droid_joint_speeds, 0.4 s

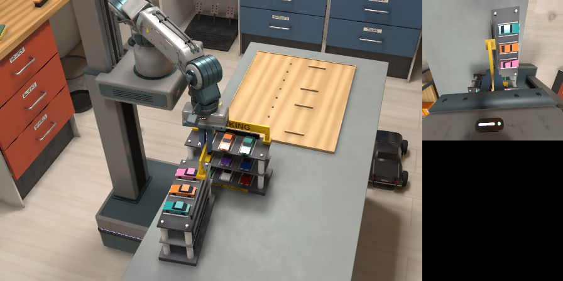R joints 76 46 47 68 -36 76 -127, 440 -500 1126, 1 -8 -100, -100 -9 0, 5. Torso joints 589. Base. Camera 801 -1412 2041, -26 69 -67, 95 32 -4

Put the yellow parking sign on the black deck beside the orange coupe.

[-0.09, 0.48, -0.10, -0.72, -0.16, 0.14, -0.40, 1.00, 0.000, 0.000, 0.000, 0.000]
